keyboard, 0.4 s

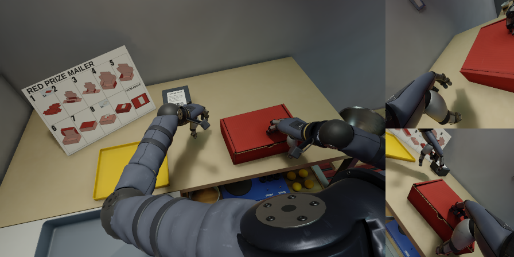R 210 660 482, -9 98 15, -48 -18 86, 88, tips 16 -4 125, 22 98 125, 3 99 125, -12 97 122, -27 94 107. L -60 658 586, 5 99 11, -44 12 -89, 69, tips 15 -5 125, 24 -88 125, 6 -88 125, -10 -40 66, -22 -39 59. Base. Camera 739, -10 75 66, 99 13 0

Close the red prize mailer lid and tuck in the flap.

R> d2 r9 w1 z3 thumb -1 0 0 middle 0 1 0 little 0 1 -1 L> a48 r55 s42 i4 q2 l1 x7 thumb 0 -4 0 index 0 4 0 middle 0 5 0
